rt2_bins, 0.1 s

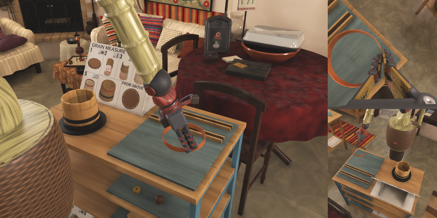R 449 -387 139, 29 -27 -92, -67 -74 0, 2. Base. Camera -274 -741 766, 72 46 -51, 53 -85 -1

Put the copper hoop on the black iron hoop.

0 131 140 140 128 128 128 255 128 128 128
